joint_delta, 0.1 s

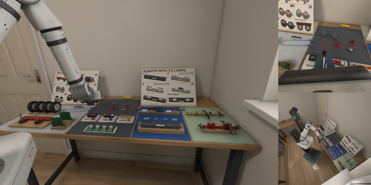R joints -32 32 133 139 44 7, 452 368 134, 34 75 -56, 93 -37 6, 9. Torso joints 519. Base. Camera 366 -408 425, 42 85 -32, 89 -46 -4

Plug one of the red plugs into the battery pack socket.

R476541520548535482491
